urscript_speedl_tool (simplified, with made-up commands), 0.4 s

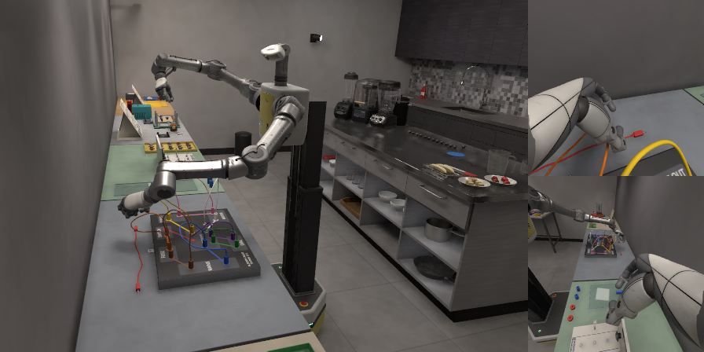R -513 336 2263, 45 89 -6, -13 0 -99, 14, tips 16 29 122, 18 73 123, 7 47 80, -11 44 71. L -475 643 1418, -19 78 59, 95 -1 31, 19, tips 16 -26 121, 17 -76 123, 7 -47 80, -11 -44 71. Base. Camera 759, 1 32 95, 100 -4 0

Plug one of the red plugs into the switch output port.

right: speedl(in_tool([0.000, 0.000, 0.000, 0.00, 0.00, 0.00]), a=5)
right: rq_move(220)
right: set_thumb([0.000, 0.000, 0.000])
right: set_index([0.000, 0.000, 0.000])
right: set_middle([0.000, 0.000, 0.000])
right: set_ring([0.000, 0.000, 0.000])
left: speedl(in_tool([-0.036, -0.001, 0.071, 0.00, 0.00, 0.00]), a=5)
left: rq_move(208)
left: set_thumb([0.000, 0.000, 0.000])
left: set_index([0.000, 0.000, 0.000])
left: set_middle([0.000, 0.000, 0.000])
left: set_ring([0.000, 0.000, 0.000])
set_base([0.000, 0.000, 0.000])
